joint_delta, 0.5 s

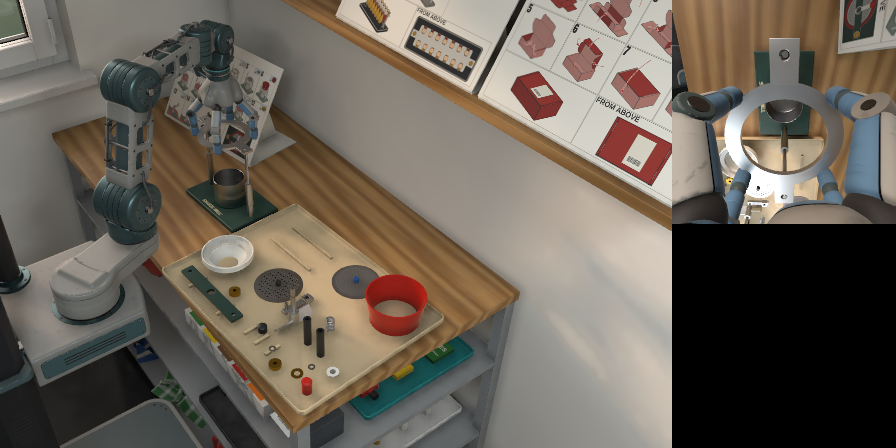R joints -23 0 8 91 -2 81 67, 542 213 231, 0 1 -100, 75 -67 0, 132, tips 0 -74 157, 75 0 158, 0 76 158, -76 0 158. Torso joints 594. Base. Camera -220 -1282 1263, 47 62 -63, 80 -60 1

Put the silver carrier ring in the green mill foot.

R500498502526507471494485t500523500i465502499m500463499r534502500
